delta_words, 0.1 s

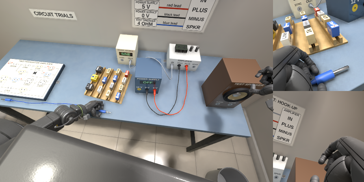R 396 359 264, -15 78 61, 43 -50 75, 13, tips 14 21 91, 14 58 91, 6 37 62, -8 34 55, -18 33 50. L -188 665 282, 46 88 -8, -17 0 -98, 11, tips 14 -23 91, 14 -56 92, 5 -36 63, -8 -34 56, -18 -33 50. Base. Head 16 58. Camera 1465, 0 85 53, 100 0 0

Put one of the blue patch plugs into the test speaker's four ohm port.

R right 0 tipaway 0 close 1t500500500i499500500m500500499r500500500l500500500 L right 0 tipaway 0 close 5t501496500i500505500m500500499l500500500 B500500500 E500500
